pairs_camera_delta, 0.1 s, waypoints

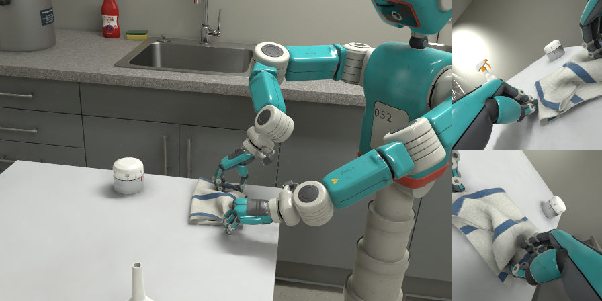R 11 81 1028, -5 95 32, -100 -5 0, 25, tips 10 14 82, 14 48 82, 3 49 82, -9 47 80, -19 48 72. L 9 132 918, -51 57 64, 86 40 32, 0, tips 9 -29 82, 14 -33 83, 2 -32 82, -9 -32 81, -18 -34 72. Camera 1452, 4 -90 -43

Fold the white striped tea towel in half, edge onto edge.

R: position x=+4 y=+0 z=+0 rotation rx=+0.0 ry=+0.0 rz=-0.1 grip=-1 thumb thumb_x=+0 thumb_y=+1 thumb_z=+0 index index_x=+0 index_y=+0 index_z=+0 middle middle_x=+0 middle_y=+2 middle_z=+0 ring ring_x=+0 ring_y=+0 ring_z=+1 little little_x=+0 little_y=+0 little_z=+0 | L: position x=+0 y=+0 z=+0 grip=+1 thumb thumb_x=+0 thumb_y=-5 thumb_z=-1 index index_x=+0 index_y=+1 index_z=-1 middle middle_x=+0 middle_y=+1 middle_z=-1 ring ring_x=+0 ring_y=+0 ring_z=+0 little little_x=+0 little_y=+0 little_z=+0
